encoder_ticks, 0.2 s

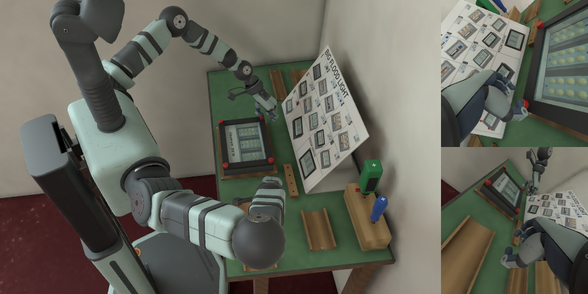R joints 147 57 9 137 14 5 -84, 371 -202 892, 0 0 -100, 62 78 0, 16, tips 14 19 91, 14 59 92, 6 36 62, -8 34 55. L joints 112 19 19 84 -14 -17 -70, 566 118 840, 2 -3 -100, -46 89 -4, 15, tips 14 -20 89, 14 -59 92, 5 -36 62, -8 -34 55. Torso joints 711. Base. Camera 39 -706 1869, 24 59 -77, 88 -46 -8
3717,2692,2150,3607,2205,2106,1094,16,14,19,91,14,59,92,6,36,62,-8,34,55,3325,2263,2263,3003,1892,1850,1251,15,14,-20,89,14,-59,92,5,-36,62,-8,-34,55,711,0,0,2048

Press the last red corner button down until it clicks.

3712,2689,2154,3602,2203,2103,1096,16,14,19,91,14,60,92,6,37,61,-8,34,56,3304,2260,2264,2987,1888,1850,1249,16,14,-19,90,14,-59,91,5,-36,62,-8,-34,55,711,0,0,2048
